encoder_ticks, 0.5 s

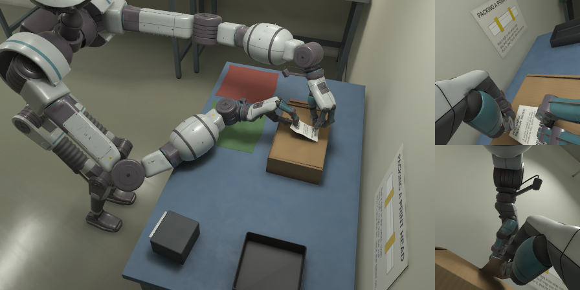R joints 81 17 -58 88 -44 -55 81, 973 33 985, 90 -2 -44, 44 -1 90, 0, tips 22 47 152, 30 61 154, 6 65 153. L joints 116 12 -70 36 87 -58 -24, 1061 41 989, 6 -6 -100, -74 67 -9, 0, tips 22 -46 153, 30 -65 155, 6 -65 155. Torso joints 385. Base. Camera 997 -1006 1939, -20 65 -74, 96 29 0
2966,2242,1393,3050,1548,1425,2970,0,22,47,152,30,61,154,6,65,153,3365,2187,1256,2459,3043,1388,1777,0,22,-46,153,30,-65,155,6,-65,155,385,0,0,2048

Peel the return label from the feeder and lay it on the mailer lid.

2959,2244,1395,3057,1553,1421,2965,0,24,60,148,29,53,151,6,60,151,3363,2174,1252,2454,3032,1389,1794,0,22,-53,151,30,-60,153,6,-63,154,385,0,0,2048
